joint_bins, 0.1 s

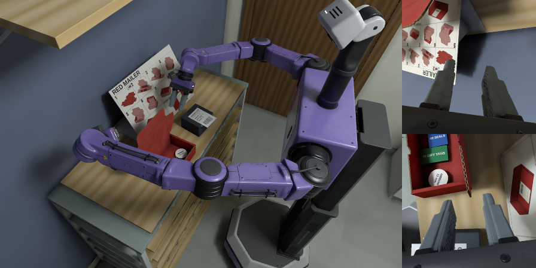R joints 79 38 103 83 80 78 -61, 600 -78 1054, 12 57 -81, 98 -20 0, 36. L joints 100 29 78 31 -10 -90 -24, 726 235 1161, 27 -68 -69, 79 56 -25, 36. Torso joints 824. Base. Camera 253 736 1927, 17 -61 -77, -96 -30 2

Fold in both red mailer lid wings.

128 128 128 128 128 128 128 99 133 120 125 123 127 104 115 98 128 128 128 128
